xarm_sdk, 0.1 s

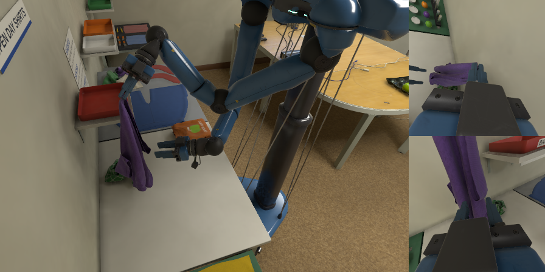R 590 82 319, 90 -38 -19, -39 -92 0, 41. L 678 70 589, 64 50 -58, 76 -34 55, 3. Base. Camera 652 769 1023, -25 -69 -68, -95 32 3
right.set_servo_cartesian([590.3, 82.3, 319.0, 178.9, -78.8, -21.9])
right.set_gripper_position(374)
left.set_servo_cartesian([678.3, 69.5, 588.7, 136.3, -37.3, 95.7])
left.set_gripper_position(24)
base.move(0.0, 0.0, 0.0)

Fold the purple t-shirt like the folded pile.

right.set_servo_cartesian([611.3, 82.7, 319.6, 179.7, -77.3, -24.7])
left.set_servo_cartesian([678.0, 68.8, 589.0, 136.3, -37.3, 95.8])
left.set_gripper_position(0)
base.move(0.2, 0.1, 0.0)
